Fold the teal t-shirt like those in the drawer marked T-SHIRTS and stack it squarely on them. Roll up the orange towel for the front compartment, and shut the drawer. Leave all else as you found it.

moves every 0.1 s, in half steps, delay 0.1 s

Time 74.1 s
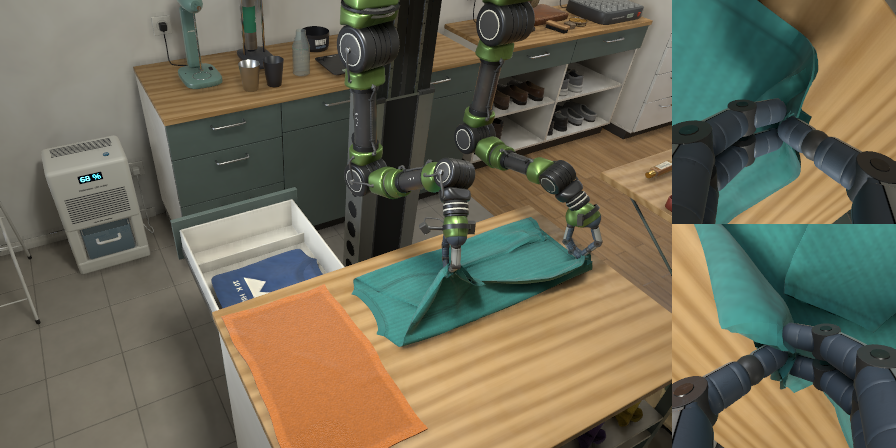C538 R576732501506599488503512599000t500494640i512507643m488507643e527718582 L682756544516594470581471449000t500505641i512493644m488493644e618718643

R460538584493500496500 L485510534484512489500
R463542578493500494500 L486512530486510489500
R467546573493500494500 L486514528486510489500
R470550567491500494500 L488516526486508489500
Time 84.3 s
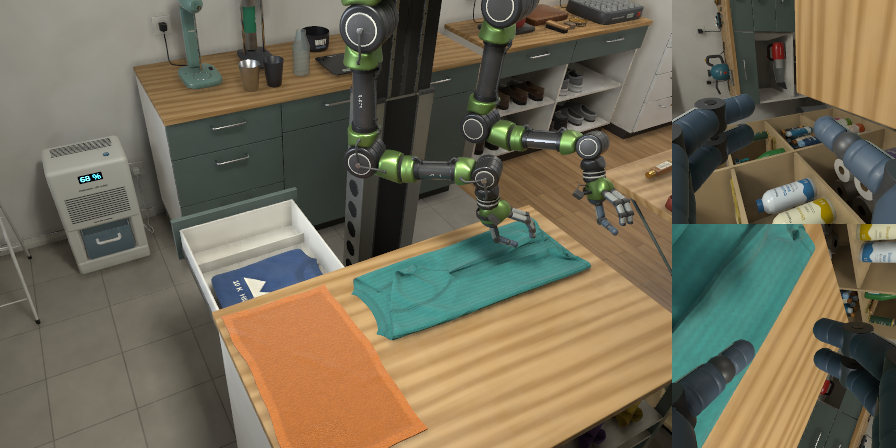C538 R638744545577561482560421489040t500471646i512528647m488528647e526705587 L701729543530539413492592538040t500529645i512472647m488472647e620705639

R527504506519530496500 L532506511490462529500
R527504506519528496500 L532506513492460529500
R525504507519528496500 L532508515492460529500
R525504509521528496500 L532510515492462529500
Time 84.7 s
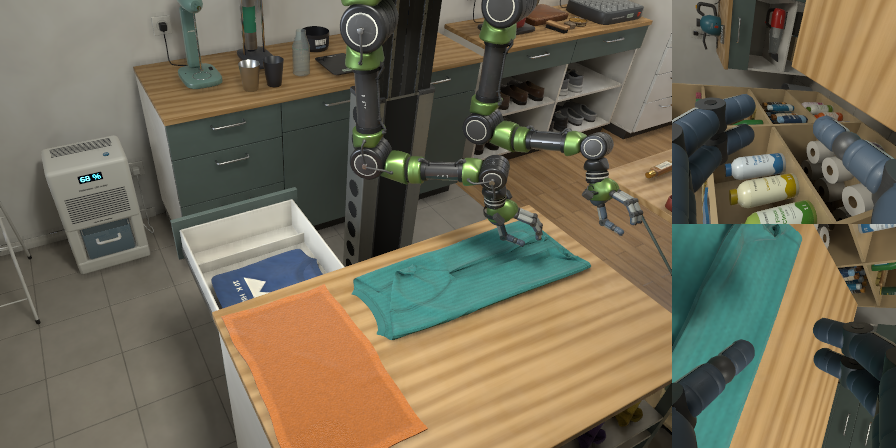C538 R643744546575561475554422470040t500471646i512528647m488528647e530705585 L707731544542540419469591528040t500529645i512472647m488472647e621705637

R524506511521530498500 L529512516492462529500
R522506511520530500500 L527512518494462529500
R522506511520530500500 L525512519494462529500
R520508512520528500500 L525512519494462527500
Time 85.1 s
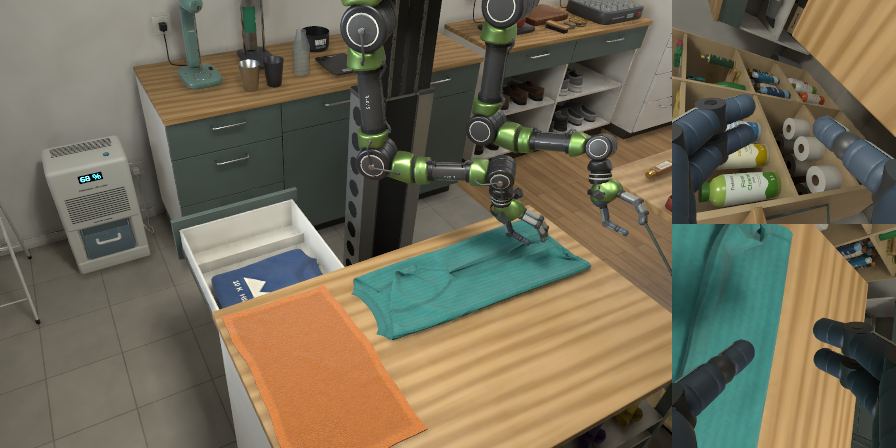C538 R647746547571564470547425453040t500471646i512528647m488528647e534704584 L713733547552545427449585515040t500529645i512472647m488472647e624705636

R518508514522528501500 L522514521496462528500
R517508516522528503500 L518516520496462530500
R517508518522528503500 L516516522496462530500
R516508520522528503500 L516516522496462530500
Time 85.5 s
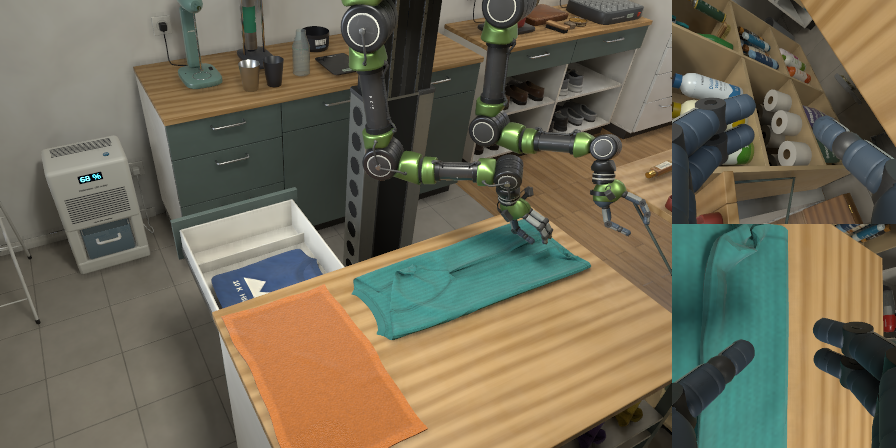C538 R650747549565568467538433437040t500471646i512528647m488528647e538703583 L717736551559552439434575500040t500529645i512472647m488472647e626705634

R514508519522528504500 L514516523496462530500
R512508521522528504500 L511518525498462530500
R512506523521528506500 L507518524498462530500
R511508525521528506500 L507518524498464530500
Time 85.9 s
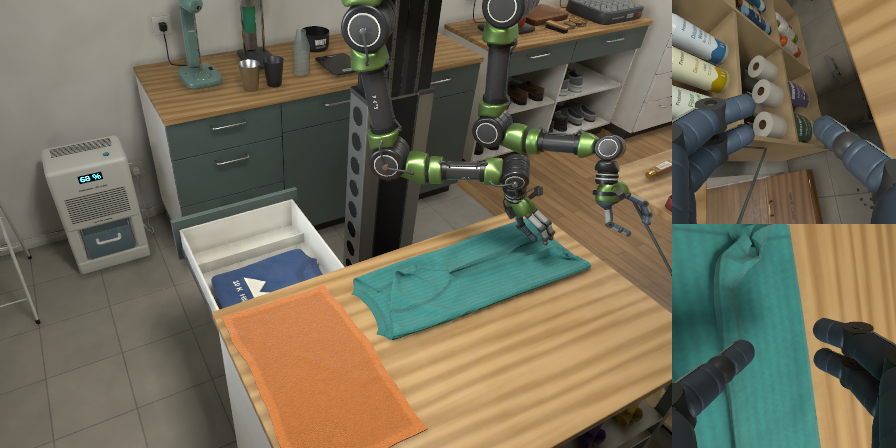C538 R653749552558574465528442423040t500471646i512528647m488528647e543703582 L720739555561562451424562482040t500529645i512472647m488472647e628705633

R511506527523528507500 L503516523498464530500
R511506527523528509500 L501518525500464531500
R508506530523528509500 L499516524500464531500
R508506532522528511500t500501500i500499500m500499500 L497516524500464531500t500499500i500501500m500501500
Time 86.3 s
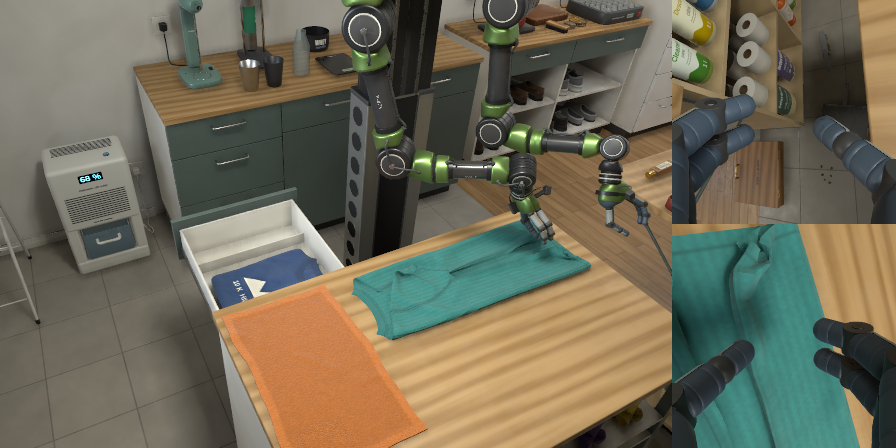C538 R655751556549580466516454413040t500471646i512528647m488528647e547701581 L721743559559572463419548465040t500529645i512472647m488472647e630704632

R505506534522528511500 L496514522500464531500
R505506534522528511500 L494514521502464531500
R505504536522528511500 L491514523502464531500
R504504538522526513500 L489514522501464533500
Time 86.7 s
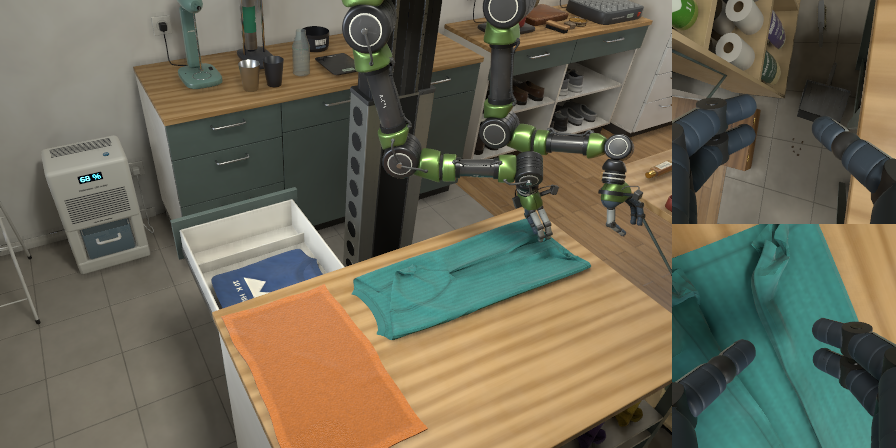C538 R656752561539587470504466406039t500471646i512528647m488527647e551700581 L721746563551582475421533448038t500528645i512473647m488473647e633704631

R502502539522526513500 L485512521501464533500
R502500539521526515500 L486510520502464531500
R502500541523526515500 L482508519504466531500
R501498543523526515500 L482508519504466531500
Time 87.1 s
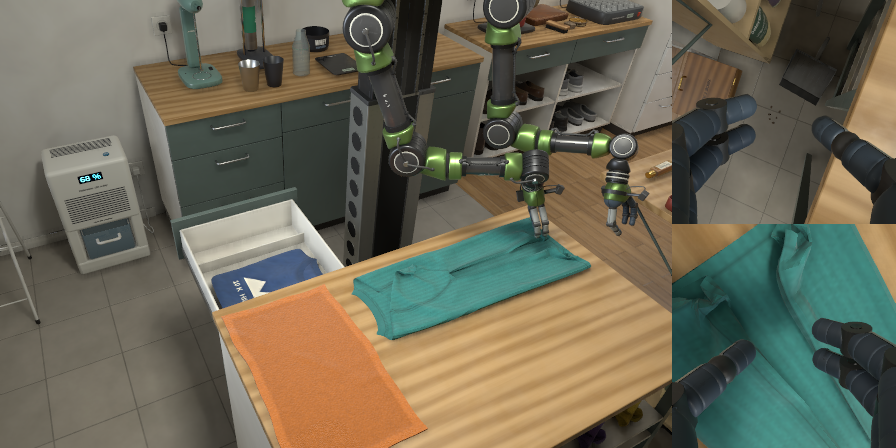C538 R657753568527593476491478403039t500471646i512527647m488527647e555699581 L719748566539591485429520433038t500528645i512473647m488473647e635704630

R501496545523526517500 L480506518503466533500
R500496547521526517500 L478504516503466533500
R500494549521524519500 L478500516503466533500
R498492549521524519500 L477500514506468532500
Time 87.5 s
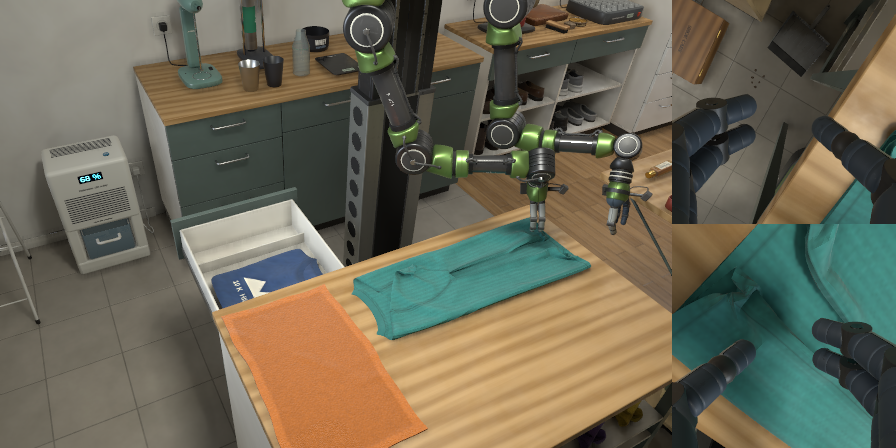C538 R657753575515598486478489403039t500471646i512527647m488527647e560697581 L715750570523597493441509420038t500528645i512473647m488473647e637703629

R498490551523524519500 L475498513506468532500
R498488549521524519500 L475496511506470532500
R497492536516516513500 L482496509503478523500
hold
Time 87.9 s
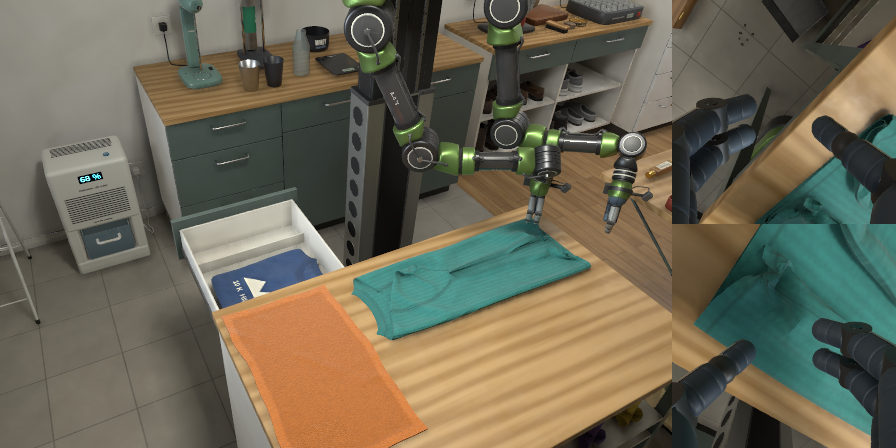C538 R657752584503600496465498406039t500471646i512527647m488527647e564695582 L711750572505600499456501410038t500528645i512473647m488473647e640703628

hold
hold
hold
hold
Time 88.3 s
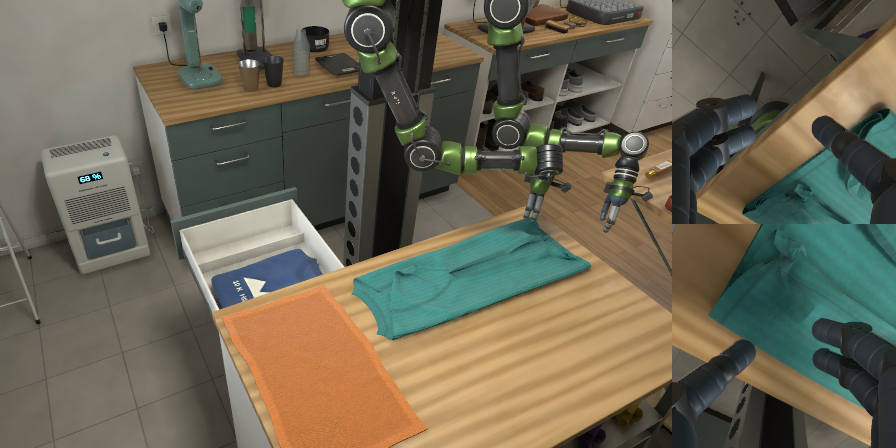C538 R657751586500600500462500408039t500471646i512527647m488527647e565695582 L710750572500600500461500408038t500528645i512473647m488473647e640702628

hold
hold
R496498501 L496498501
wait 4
B499502497
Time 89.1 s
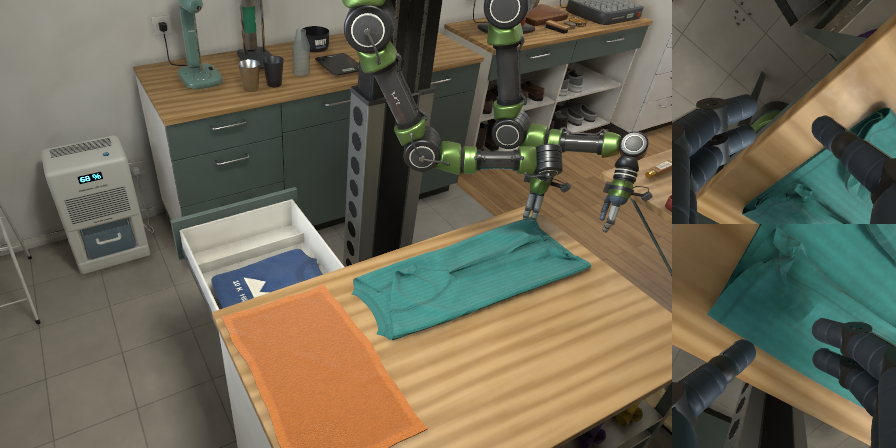C538 R657751586500600500462500408039t500471646i512527647m488527647e564695582 L710750572500600500460500408038t500528645i512473647m488473647e640702628

B494506489
B488513477
B482521464
B477528453
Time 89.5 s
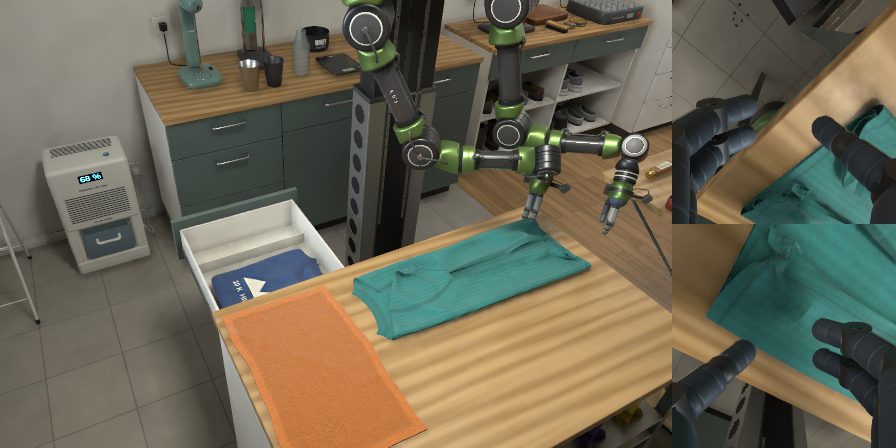C538 R656751586500600500457500410039t500471646i512527647m488527647e564695585 L709750570500600500456500410038t500528645i512473647m488473647e641702629

B472534443
B468538435
B466542429
B464544425
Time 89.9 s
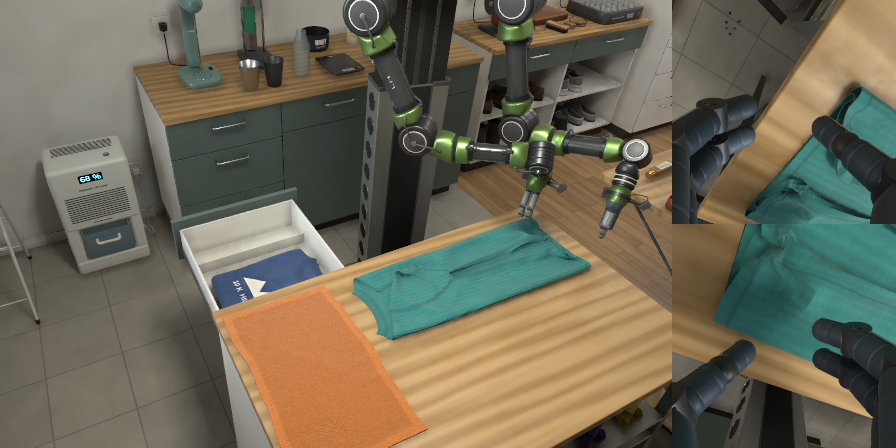C538 R656751588500600500442500418039t500471646i512527647m488527647e564695602 L704750563500600500441500419038t500528645i512473647m488473647e648702632

B464546423
B464546423
B464545425
B466542429
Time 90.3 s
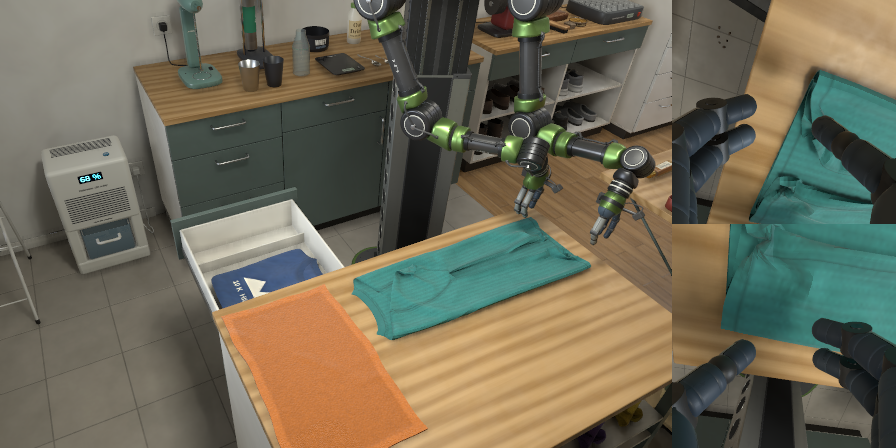C538 R655751590500600500425500434039t500471646i512527647m488527647e569695624 L697750555500600500424500435038t500528645i512473647m488473647e657702635

B469538435
B473533443
B477527452
B482521463
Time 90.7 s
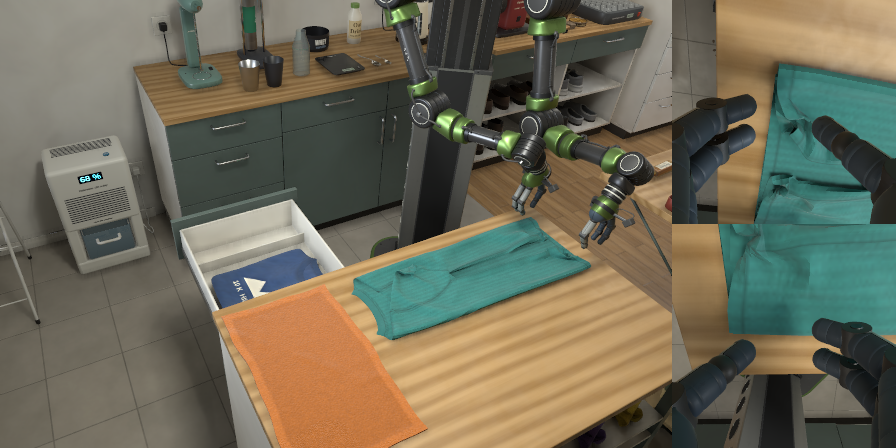C538 R655751592500600500414500449039t500471646i512527647m488527647e577695643 L689750550500600500413500450038t500528645i512473647m488473647e666702635

B488514475
B494507488
hold
hold
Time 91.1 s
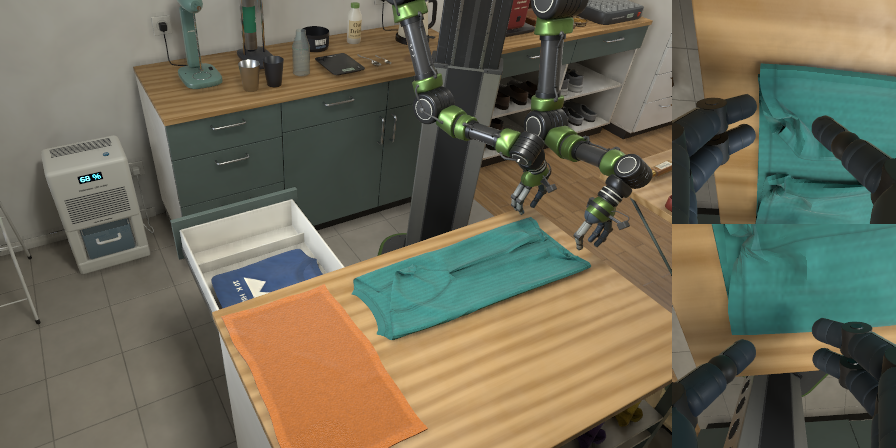C538 R655751593500600500411500454039t500471646i512527647m488527647e582695650 L687750548500600500410500456038t500528645i512473647m488473647e669702635

hold
hold
hold
R511516508 L499516503
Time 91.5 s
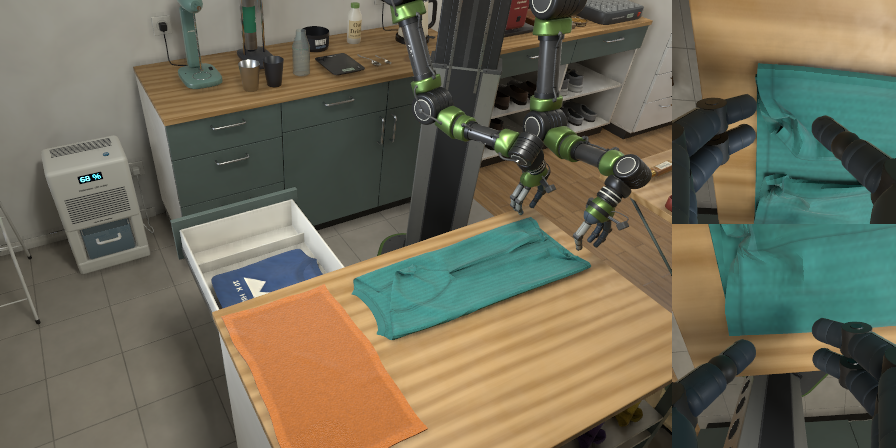C538 R655751593500600500411500454039t500471646i512527647m488527647e582695649 L686750548500600500410500456038t500528645i512473647m488473647e669702635

R517534511498500501500 L498536501
R523546513499500503500 L495550498
R526546513 L496550497
R523544513497502504500 L497546499
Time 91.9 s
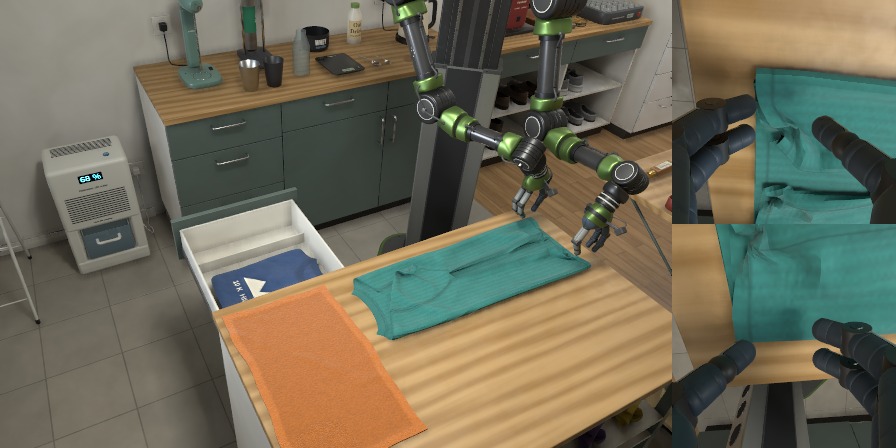C538 R658757594499600500411499454039t500471646i512527647m488527647e583694649 L686756548500600500410500456038t500528645i512473647m488473647e669702635

R520540512 L498542501
R516534509 L498536501498498501500
R511528508498500501500 L496532502
R505524504498500501500 L498526501
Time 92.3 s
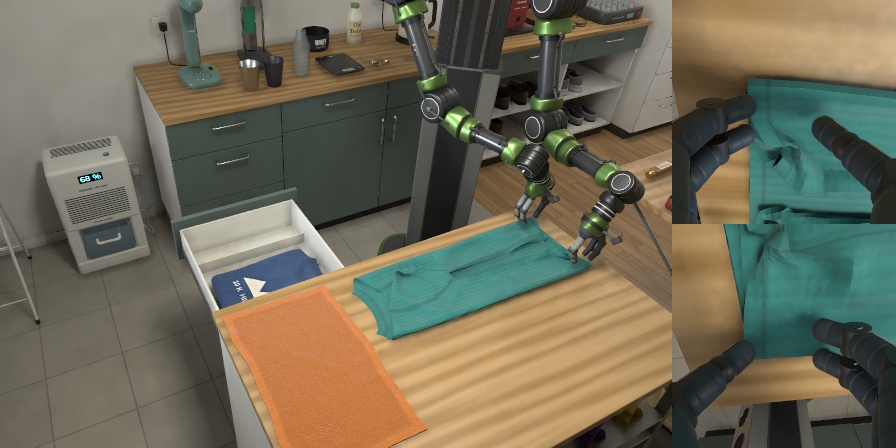C538 R661763595497600499411497455039t500471646i512527647m488527647e586693649 L686763547499600500411500455038t500528645i512473647m488473647e669702635

R502520504 L499522503
R499518503 L499518503
R499516503 L499516503
R499514503 L498512501
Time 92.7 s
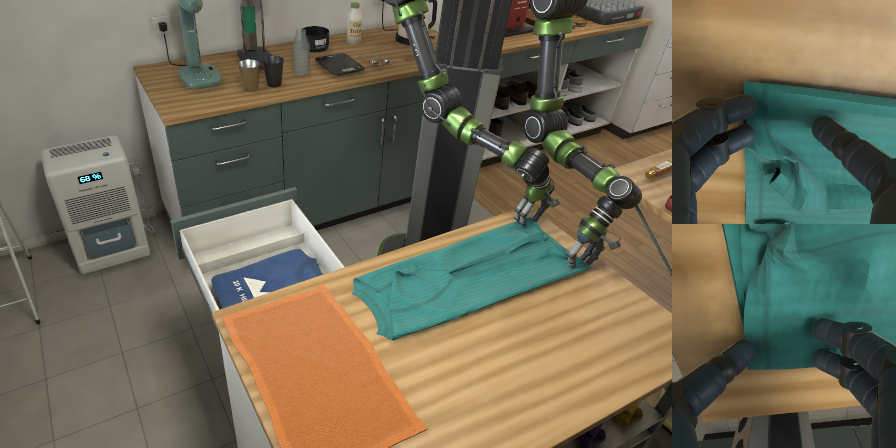C538 R662767596497600498411496455039t500471646i512527647m488527647e587692648 L686767547499600500411499455038t500528645i512473647m488473647e669702635

R498512501 L498510501
R498510501 L498508501
R498506501 L499506503
hold
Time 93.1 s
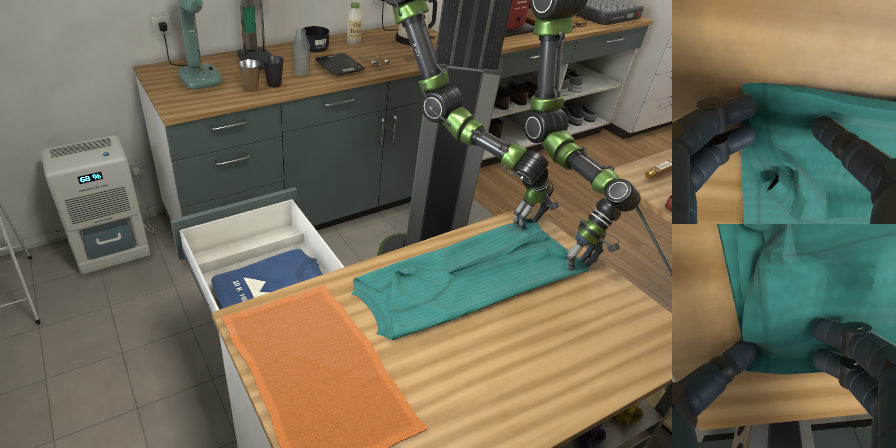C538 R662769596497600498411496455039t500472646i512527647m488527647e588692648 L686769547499600500411499455038t500528645i512473647m488473647e669702635

hold
R496504502 L496504502i500499500
R496506500t500501500 L496506500
R494506501t500509498i500494499m500493499 L494506501t500492498i500506499m500507499
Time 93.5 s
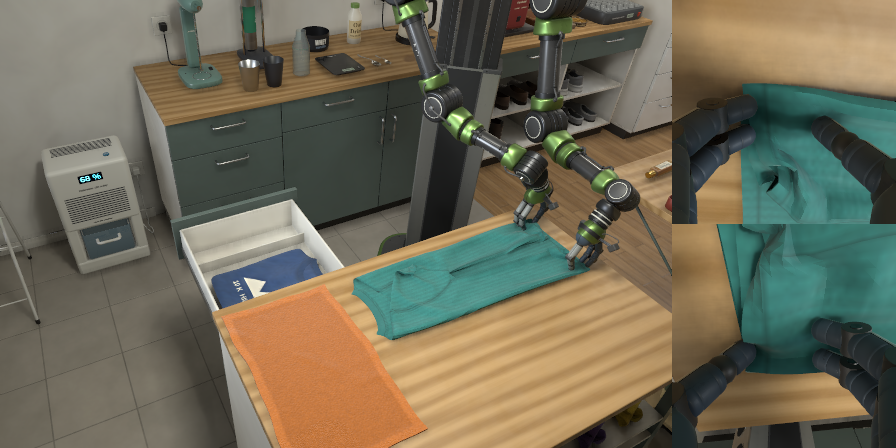C538 R662769596497600498411496455038t500472646i512527647m488527647e588692647 L686769547499600500411499455038t500528645i512473646m488473647e669702635

R493506499t500518494i500487496m500486496 L494506501t500483494i500514496m500514496
R493506499t500527489i500478493m500478493 L493506499t500473489i500522493m500522493
R493504499t500527486i500476491m500477491 Lt500472487i500524492m500524491
Rt500517493i500483495m500484495 L495500498t500481491m500517494
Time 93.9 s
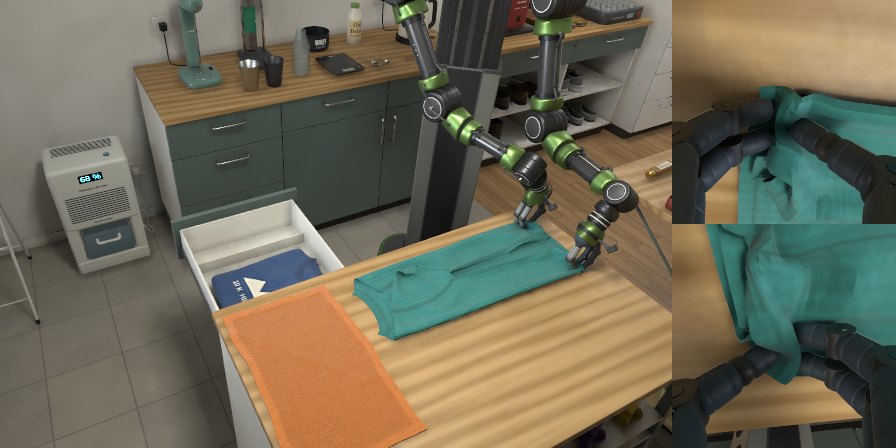C538 R661770595497600498411496455002t500493638i512512642m488512642e588692647 L685770547499600500411499455004t500509638i512488642m488488642e669702634

R494498501t500506500i500492499m500492499 L494498501t500490498i500511498m500510498
R494498501t500501502i500496500m500497500 L494498501t500494500i500508499m500506500
R493500499t500500502i500497500m500497500 L494500501t500493499m500507499
R493502499t500498502i500498500m500498500 L493502499t500494499i500508498m500506498
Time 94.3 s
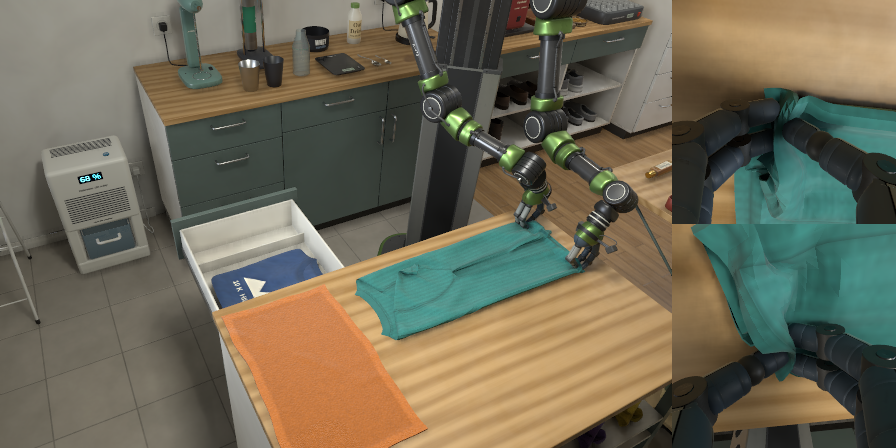C538 R660770595497600498411496455000t500494639i512509643m488510644e587692647 L684770546499600500411499455001t500507640i512489644m488490644e669702634

R493502499t500499502i500498501 L493502499t500496499i500507498m500505498
R493502499t500501501 L493502499t500497500i500506499m500505499
R493502499t500505499i500496500m500495499 L493502499t500494498i500509498m500507498
R492502498t500515492i500488495m500487494 L493502499t500485492i500516493m500515494
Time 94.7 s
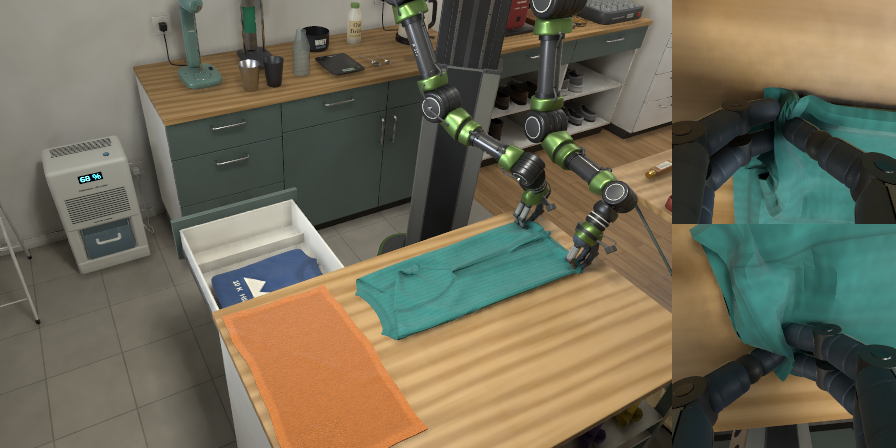C538 R660770595497600498411497455000t500492642i512508644m488510644e587692647 L684770546500600500411499455001t500508641i512489645m488490645e669702634

R490502499t500522486i500482491m500480490 L491502500t500478487i500522490m500520490
Rt500523486i500482491m500480490 L493502499m500520490
Rt500522487 Lt500478487m500520490
Li500522489
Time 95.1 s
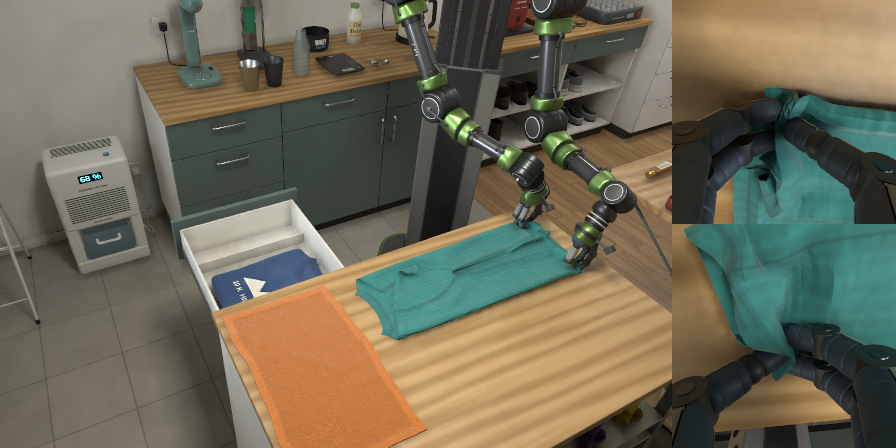C538 R659770594497600498411497455000t500494641i512507643m488508644e586692647 L683770546500600500411499455000t500507641i512489645m488491644e669702634

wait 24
R496494500 L496496502
R496486500 L495488503
R493478499 L492478502
R490470499 L491470500
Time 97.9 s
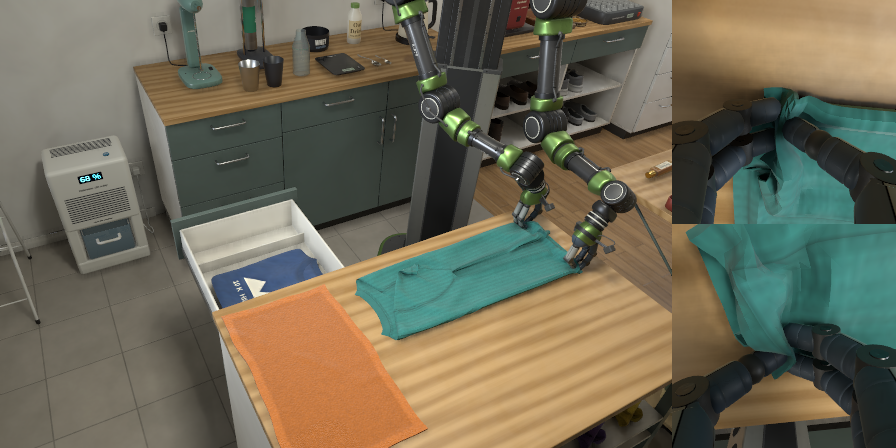C538 R658769594497600498411496455000t500494641i512507644m488507644e586693648 L682769546499600500411499455000t500507641i512490645m488491644e669702634

R489464497 L490462499
R487460498 L487460498
R486454496499500503500 L486454496498500501500
R483448493498500505500 L484448495497500504500
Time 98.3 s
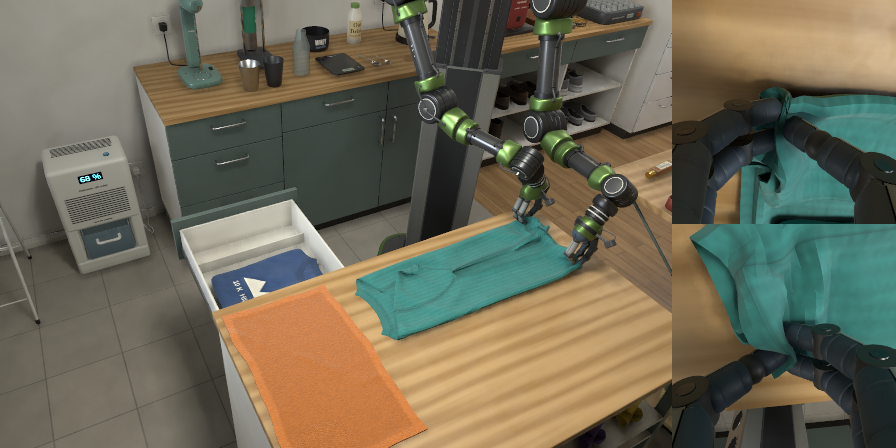C538 R657763593497600498411496455000t500494641i512507644m488507644e584694649 L681763545499600500411499455000t500507641i512490645m488491645e668702635

R479440491497500506500 L480440493497500506500
R476434490495500507500 L476432490497500506500
R474430489495500507500 L474430489497500506500
R472432490496500509500 L473430488497500506500
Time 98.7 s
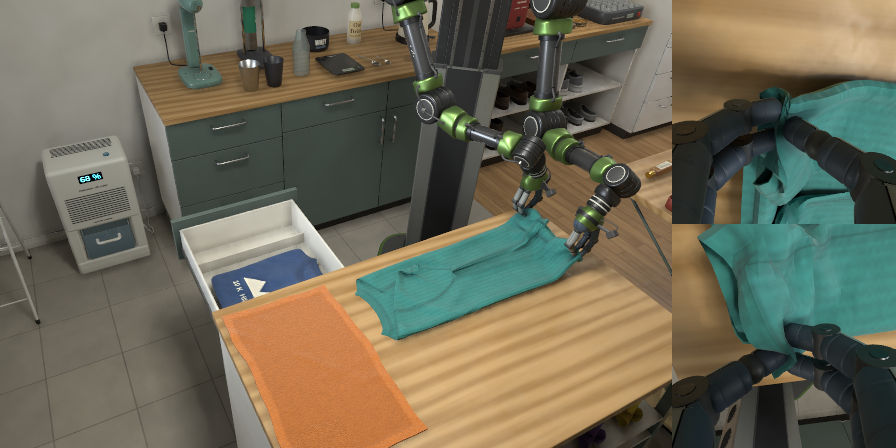C538 R653753591494600496411492455000t500494641i512507644m488507644e583694649 L678753543496600498411496455000t500507641i512490645m488491645e668702635

R472434490498500508500 L472434490496500509500
R471438489496500509500 L473436488496500509500
R471440489496500509500 L471440489496500509500
R471442489496500509500 L470442487496500509500
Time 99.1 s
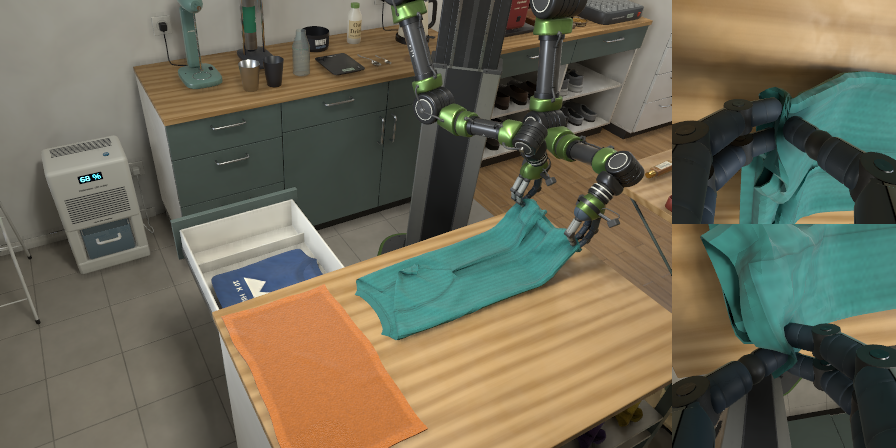C538 R649743589489599494411488455000t500494641i512507644m488507644e582695649 L673743541492600496411491455000t500507641i512490645m488491645e668702633

R471444489496500509500 L469444489496500509500
R470446487496500509500 L469446489496500509500
R468448488496500509500 L470448487496500509500
R468450488496500509500 L468450488494500510500
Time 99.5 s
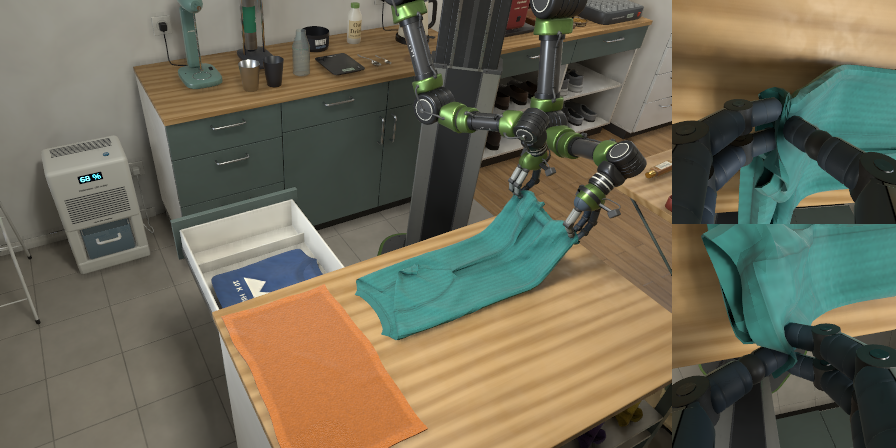C538 R644734587484598492412482456000t500494641i512507644m488507644e582694648 L668734539487599493412485455000t500507641i512490645m488491645e668702631

R468452488496500509500 L467450486494500510500
R467454486494500510500 L467452486494500510500
R467454486494500510500 L467452486496500509500
R467458486496500509500i500481491 L468456488496500509500
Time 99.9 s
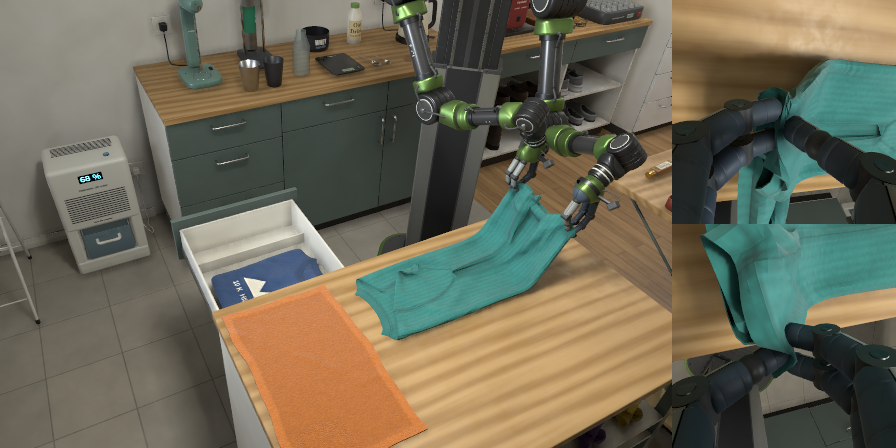C538 R639726584479597489413476456000t500494641i512507644m488507644e582693646 L663726536481598490413479456000t500507641i512490645m488491645e668701629

R476470490 L477470492
L486484496
R494494501499500503500
hold
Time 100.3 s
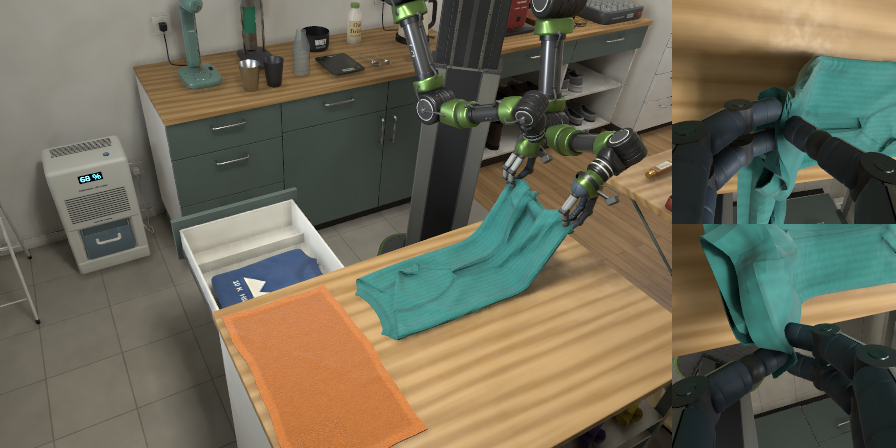C538 R635721582476596488414473457000t500494641i512507644m488507644e583693645 L659721534478597489414476456000t500507641i512490645m488491645e668700627

hold
hold
hold
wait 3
B502498500
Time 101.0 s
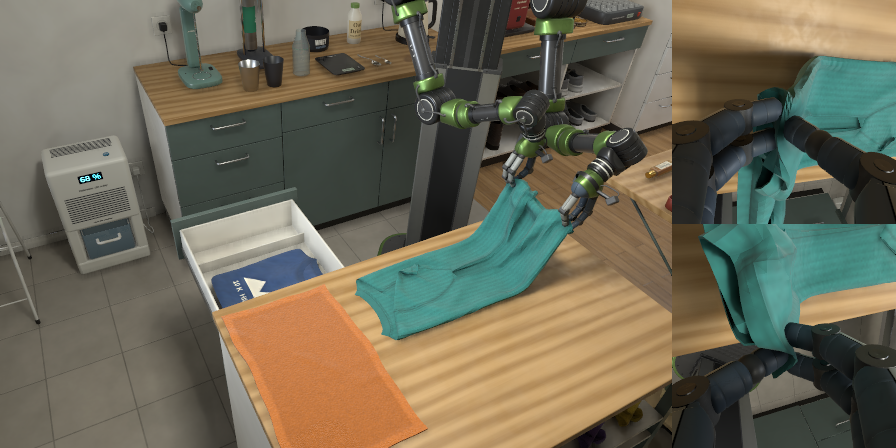C538 R635721582475596488414472457000t500494641i512507644m488507644e583693645 L659721534478597489414476456000t500507641i512490645m488491645e668700627

B508491500
B516482500
B523472500
B530464500
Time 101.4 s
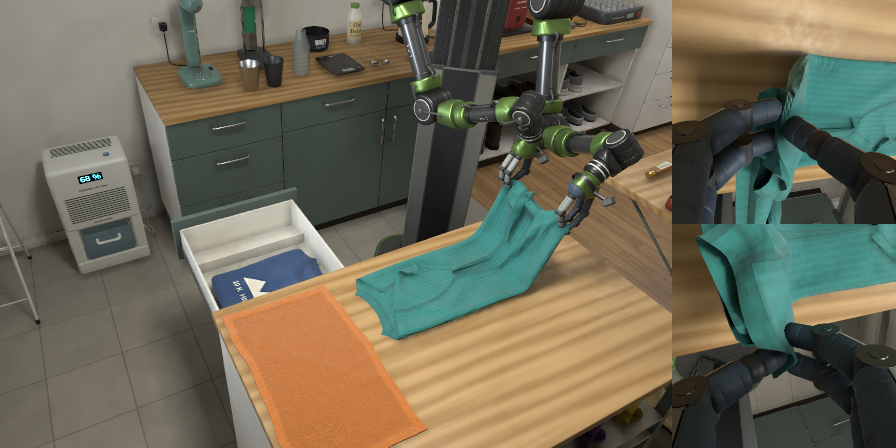C538 R630721580475596487414472457000t500494641i512507644m488507644e578693643 L654721532478597489414475456000t500507641i512490645m488491645e663700625

B536458500
B540453500
B542451500
B542451500
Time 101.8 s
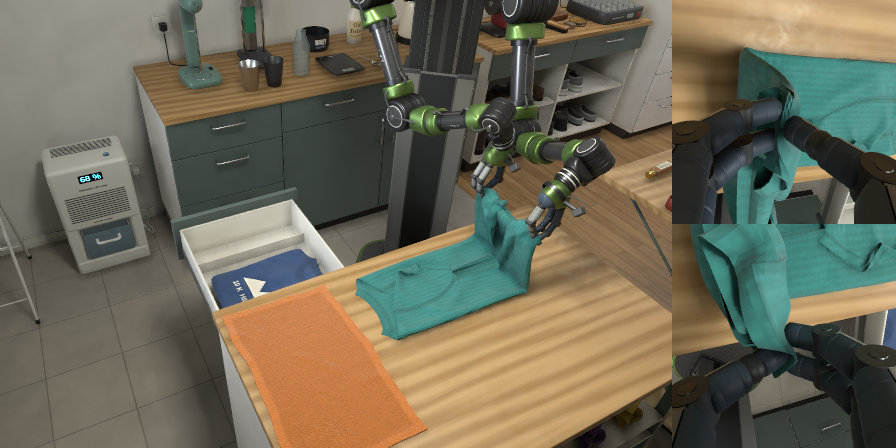C538 R607721568475596488414472457000t500494641i512507644m488507644e558693632 L631721520478597489413476456000t500507641i512490645m488491645e643700615

B541452499
B538455499
B534460500
B528467500
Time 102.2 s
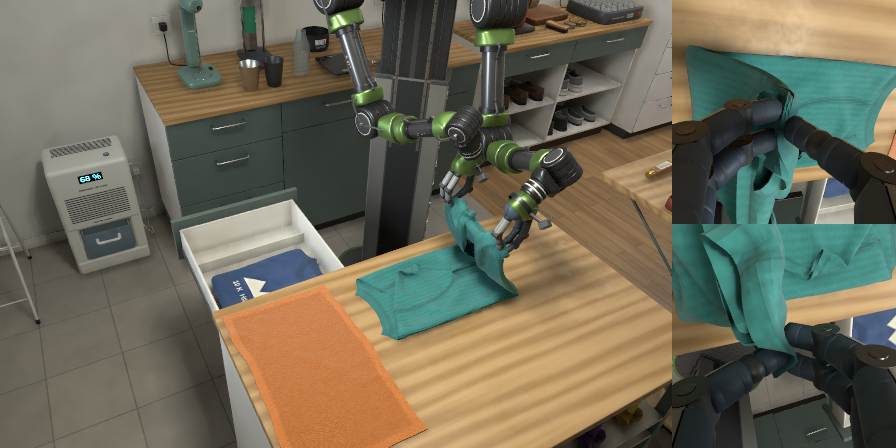C538 R583721556475596488414472457000t500494641i512507644m488507644e534693620 L607721508478597489413476456000t500507641i512490645m488491645e619700602

B521475500
B513485500
B505494500
hold
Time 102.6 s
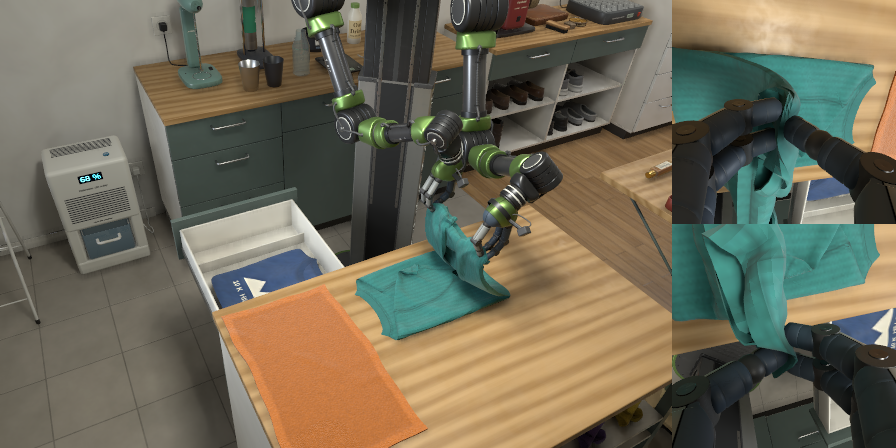C538 R571721550476596488414473457000t500494641i512507644m488507644e521693614 L596721502479597489413476456000t500507641i512490645m488491645e605701596

hold
hold
hold
hold
